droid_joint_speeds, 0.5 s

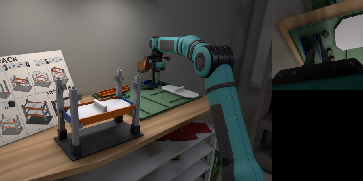R joints 51 29 67 0 84 -116, 619 -683 37, 0 0 -100, -91 42 0, 21. Camera 220 653 446, 34 -88 -33, -93 -38 4

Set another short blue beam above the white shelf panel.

[0.00, 0.00, 0.01, 0.00, -0.01, 0.00, 1.00]
